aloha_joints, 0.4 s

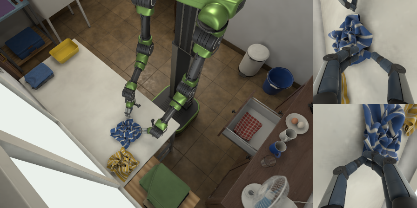R joints -20 4 70 0 -76 -2, 513 -57 284, 57 23 -79, 73 29 61, 0, tips 0 -4 144, 12 5 146, -12 4 146. L joints 3 13 56 15 -82 -53, 524 121 294, 29 -67 -68, -67 37 -65, 28, tips 0 23 145, 12 -22 146, -12 -22 146. Torso joints 842. Base. Camera 785 563 1827, -29 -31 -91, -68 73 -3
[0.055, 0.222, 0.983, 0.270, -1.438, -0.933, 0.22, 0.000, 0.023, 0.145, 0.012, -0.022, 0.146, -0.012, -0.022, 0.146, -0.355, 0.062, 1.227, 0.002, -1.324, -0.028, 0.00, 0.000, -0.004, 0.144, 0.012, 0.005, 0.146, -0.012, 0.004, 0.146, 0.842, 0.000, 0.000, 0.000]

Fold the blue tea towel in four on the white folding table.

[0.015, 0.298, 0.870, 0.281, -1.393, -0.906, 0.22, 0.000, 0.023, 0.145, 0.012, -0.022, 0.146, -0.012, -0.022, 0.147, -0.355, 0.062, 1.228, 0.002, -1.324, -0.029, 0.00, 0.000, -0.004, 0.144, 0.012, 0.005, 0.146, -0.012, 0.003, 0.146, 0.842, 0.000, 0.000, 0.000]
